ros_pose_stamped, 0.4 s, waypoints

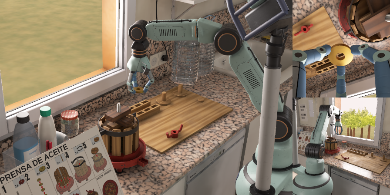R 523 195 287, 0 0 -100, 87 50 0, 40, tips 0 -29 146, 24 14 146, -24 13 146. Base. Camera -494 1439 1060, 55 -70 -45, -77 -63 4
pose: {position: {x: 0.5234, y: 0.1950, z: 0.2873}, orientation: {x: 0.501, y: 0.866, z: -0.002, w: 0.001}}
gripper: {position: 0.0400}
thumb: {thumb_x: 0.0000, thumb_y: -0.0291, thumb_z: 0.1461}
index: {index_x: 0.0237, index_y: 0.0135, index_z: 0.1457}
middle: {middle_x: -0.0241, middle_y: 0.0133, middle_z: 0.1463}
base: {forward: 0.0000, left: 0.0000, turn_left: 0.000}

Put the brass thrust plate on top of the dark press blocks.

pose: {position: {x: 0.5207, y: 0.3078, z: 0.2950}, orientation: {x: 0.466, y: 0.885, z: 0.001, w: 0.001}}
gripper: {position: 0.0251}
thumb: {thumb_x: 0.0000, thumb_y: -0.0168, thumb_z: 0.1415}
index: {index_x: 0.0126, index_y: 0.0047, index_z: 0.1407}
middle: {middle_x: -0.0116, middle_y: 0.0039, middle_z: 0.1410}
base: {forward: 0.0000, left: 0.0001, turn_left: 0.000}
